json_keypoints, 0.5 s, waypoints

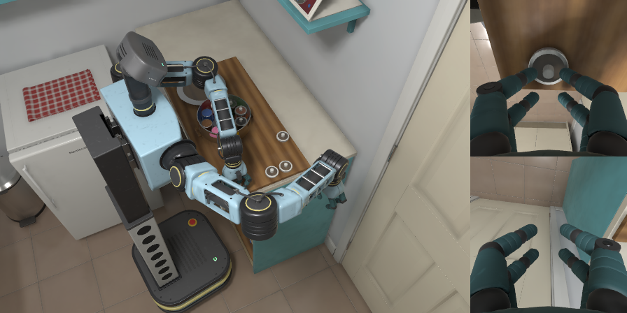R 455 -442 150, 11 0 -99, 0 100 0, 26, tips 19 -21 131, 19 21 131, -19 21 131, -19 -21 131. L 255 -179 44, -1 -11 -99, 99 -11 0, 25, tips 18 21 131, 19 -21 131, -19 -21 131, -19 21 131. Base. Camera -129 -873 1337, 28 51 -81, 85 -53 -4
{"right": {"points": [441.7, -441.6, 269.3, 455.2, -464.8, 150.0, 455.0, -418.4, 150.0], "thumb": [18.6, -21.2, 130.9], "index": [18.6, 21.4, 131.0], "middle": [-18.6, 21.4, 131.0], "ring": [-18.6, -21.4, 131.0]}, "left": {"points": [256.5, -165.6, 163.2, 277.4, -181.2, 43.9, 232.2, -176.4, 44.0], "thumb": [18.4, 20.6, 130.7], "index": [18.6, -21.1, 130.8], "middle": [-18.6, -20.7, 130.8], "ring": [-18.6, 20.7, 130.8]}, "base": [0.0, 0.0, 0.000]}

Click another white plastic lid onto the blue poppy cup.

{"right": {"points": [442.0, -441.6, 269.2, 455.5, -464.8, 149.9, 455.3, -418.5, 149.9], "thumb": [18.6, -21.2, 130.3], "index": [18.6, 21.4, 130.5], "middle": [-18.6, 21.4, 130.5], "ring": [-18.6, -21.4, 130.5]}, "left": {"points": [256.8, -165.3, 162.7, 270.8, -180.2, 43.4, 239.0, -176.9, 43.5], "thumb": [18.4, 13.9, 130.7], "index": [18.6, -14.8, 130.8], "middle": [-18.6, -13.3, 130.8], "ring": [-18.6, 13.3, 130.8]}, "base": [0.0, -0.1, 0.000]}
